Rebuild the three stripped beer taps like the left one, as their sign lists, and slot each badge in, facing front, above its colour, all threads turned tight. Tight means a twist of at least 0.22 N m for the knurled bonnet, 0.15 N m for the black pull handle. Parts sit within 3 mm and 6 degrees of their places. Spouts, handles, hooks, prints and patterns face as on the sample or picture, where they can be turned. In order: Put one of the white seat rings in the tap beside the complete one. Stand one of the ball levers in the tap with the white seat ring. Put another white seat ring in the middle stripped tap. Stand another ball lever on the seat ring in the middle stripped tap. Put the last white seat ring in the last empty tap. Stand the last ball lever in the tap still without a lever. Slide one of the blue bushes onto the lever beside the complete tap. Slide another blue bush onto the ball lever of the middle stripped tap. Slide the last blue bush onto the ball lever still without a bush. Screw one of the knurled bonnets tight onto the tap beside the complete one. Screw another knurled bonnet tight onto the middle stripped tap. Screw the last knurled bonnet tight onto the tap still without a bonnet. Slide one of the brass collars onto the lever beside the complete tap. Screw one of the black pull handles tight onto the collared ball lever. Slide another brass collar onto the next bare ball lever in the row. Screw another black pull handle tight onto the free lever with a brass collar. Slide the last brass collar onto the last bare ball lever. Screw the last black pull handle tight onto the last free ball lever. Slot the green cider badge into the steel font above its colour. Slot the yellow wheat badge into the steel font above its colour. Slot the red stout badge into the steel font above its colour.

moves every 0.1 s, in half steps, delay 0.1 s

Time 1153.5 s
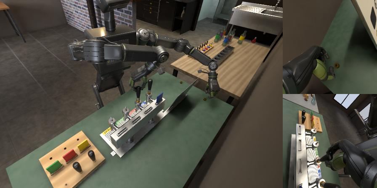C543 R500629397499600500400499496022t514528624i524565626m506564625r490540560l479539554e456567383 L634685444500600500494500600018t517476607i517430608m506456574r490460566l479461560e580616515

R497496500499522498500t501496500i499506500m500505500
Rt501494500i499506500m500506500r500500502l500500502
Rt501496500i500504500l500500503
Rt501498500i500501500r500500502l501500504
Rm500501500r500500502l500500502
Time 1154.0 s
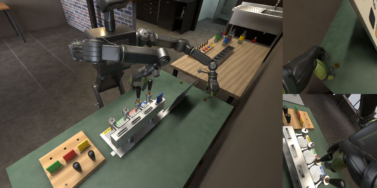C543 R500629397500600500401500515035t515521624i524572626m506571625r490540563l478539557e455567382 L634685445500600500494500600018t517476607i517430608m506456574r490460566l479461560e580616515

R496500501500474500500r500500502l500500501
R496500501500430500500r500500502l500500501
R496498501500400500500r500500502
R497496502499392498500e494470512
R497498502499390498500e481434528
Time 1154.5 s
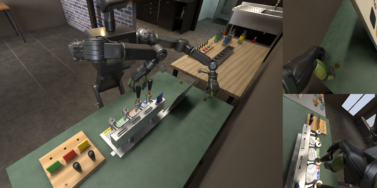C543 R500629397500600500413500452036t515521624i524572626m506572625r490540566l478539560e455564384 L634685444500600500494500600018t517476607i517430608m506456574r490460566l479461560e580616515

R496498501500390500500e469434522
R494498499501390502500
R494498499500390500500
R496498498500390500500t500505500i500494500m500495500e434494468
R497498500500392500500
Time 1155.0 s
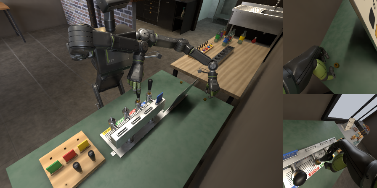C543 R500629397500600500489500401035t515521624i524572626m506572625r490540566l478539560e445555383 L634684444500600500494500600018t517476607i517430608m506456574r490460566l479461560e580616515

R497498502500390500500i500494500m500495500
R495496504502390499500t500504500i500494500m500495500e402528452
R496496501500440497500t500504500i500499499m500495500
R496498501500530500500t500504500i500499499m500501500
R500500503501590502500t500503499i499494498m500498499
